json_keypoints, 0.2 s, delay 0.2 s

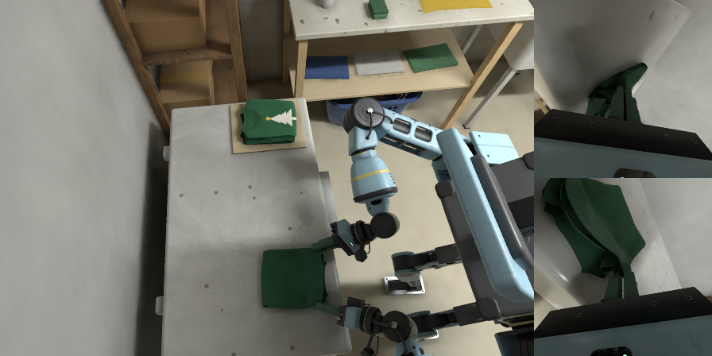R 543 -80 899, 86 6 -51, 50 -29 81, 5. L 555 84 900, 78 -39 -50, 57 10 81, 2. Base. Camera 691 236 1940, -2 -48 -88, -100 9 -3
{"right": {"points": [439.7, -87.6, 959.9, 536.4, -76.4, 888.7, 549.1, -83.7, 909.2]}, "left": {"points": [461.8, 130.5, 960.2, 561.2, 85.4, 909.3, 548.7, 83.2, 891.5]}, "base": [0.0, 0.0, 0.000]}

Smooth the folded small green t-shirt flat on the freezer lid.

{"right": {"points": [439.5, -89.6, 952.3, 535.6, -78.3, 880.1, 549.3, -85.7, 902.2]}, "left": {"points": [461.9, 133.0, 953.1, 561.0, 88.0, 901.6, 549.4, 86.2, 884.9]}, "base": [-0.2, 0.0, 0.000]}
